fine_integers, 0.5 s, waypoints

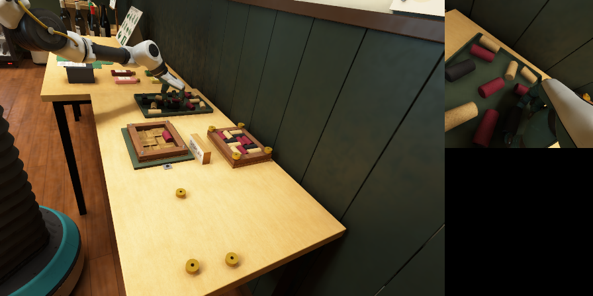R 562 -435 30, 0 0 -100, 69 -73 0, 27, tips 15 18 124, 16 75 126, 6 44 68, -10 40 61, -21 40 55. Base. Camera -246 -916 430, 81 24 -53, 37 -92 15
56223,-43547,2989,29157,11621,-7,2658,1500,1753,12429,1581,7469,12566,621,4352,6817,-972,4031,6088,-2080,4020,5477,0,0,0

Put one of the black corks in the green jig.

51531,-45269,7347,28655,11805,217,1194,1686,3864,12021,1777,5387,12093,621,4353,6480,-972,4076,5736,-2086,4021,5245,-3,-5,1
